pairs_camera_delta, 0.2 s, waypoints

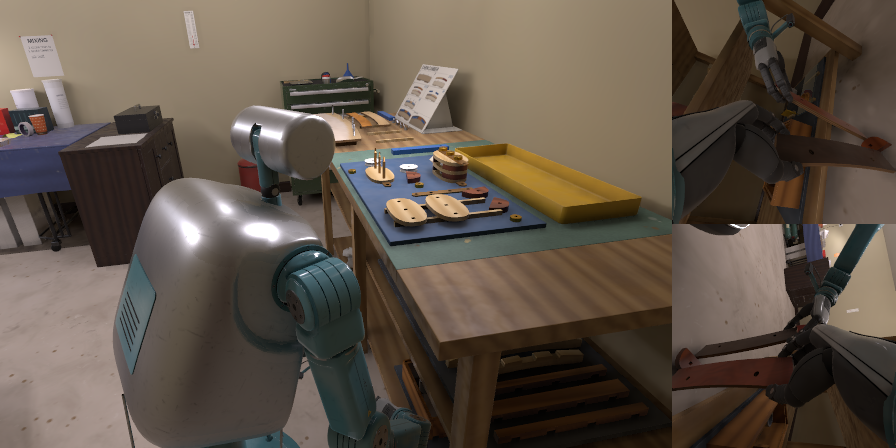R 160 552 1171, 31 48 82, -73 -43 53, 38, tips 15 21 124, 23 79 125, 4 70 125. L 67 509 1282, 49 71 50, -75 6 65, 38, tips 15 -19 124, 22 -77 125, 4 -65 123. Base. Camera 1266, -5 -91 -41

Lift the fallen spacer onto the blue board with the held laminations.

R: position x=-1 y=-6 z=-3 rotation rx=+0.2 ry=-0.2 rz=+0.3 grip=-14 thumb thumb_x=+7 thumb_y=+31 thumb_z=-10 index index_x=-2 index_y=-29 index_z=-8 middle middle_x=-1 middle_y=+0 middle_z=+0 | L: position x=+0 y=-7 z=-3 rotation rx=-0.3 ry=+0.2 rz=-0.3 grip=-15 thumb thumb_x=+6 thumb_y=-28 thumb_z=-7 index index_x=-2 index_y=+26 index_z=-7 middle middle_x=+0 middle_y=+1 middle_z=+0 | base forward=+0 left=+0 turn_left=+0.0
